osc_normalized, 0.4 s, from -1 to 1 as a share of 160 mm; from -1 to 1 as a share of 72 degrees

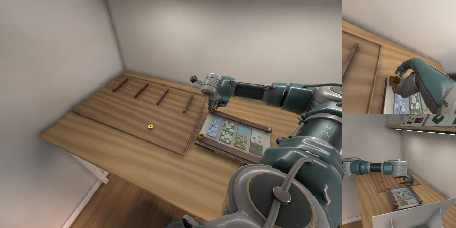R 382 -542 68, -1 1 -100, 9 -100 -1, 31, tips 15 23 124, 24 69 125, 7 70 125, -10 40 66, -21 39 60. Base. Head -38 46. Camera 115 -55 557, 55 -42 -72, -61 -79 0

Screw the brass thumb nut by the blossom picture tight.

[0.003, 0.008, 0.003, 0.000, -0.005, 0.622, 0.36, 0.000, 0.000, 0.000, 0.000, 0.000, 0.000, 0.000, 0.000, 0.000, 0.000, 0.000, 0.000, 0.000, 0.000, 0.000, 0.000, 0.000, 0.000, 0.000, 0.000]
